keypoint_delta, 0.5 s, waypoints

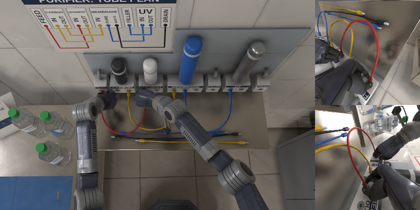R -53 1110 424, -1 74 67, -100 0 -1, 1, tips 16 35 124, 17 57 125, 6 45 62, -10 43 55, -22 42 51. L -236 1110 420, -37 60 70, -85 -52 0, 0, tips 15 -37 124, 16 -58 126, 7 -45 63, -10 -43 56, -22 -42 51. Base. Camera 1212, 0 95 32, 100 0 0

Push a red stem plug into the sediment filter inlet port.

R503500517497498501506498501t503532484i506467481m500499501r500500501l500500500 L498499517503502500496497500t504464481i507534481m500500500r500500500l500500500 B500500500
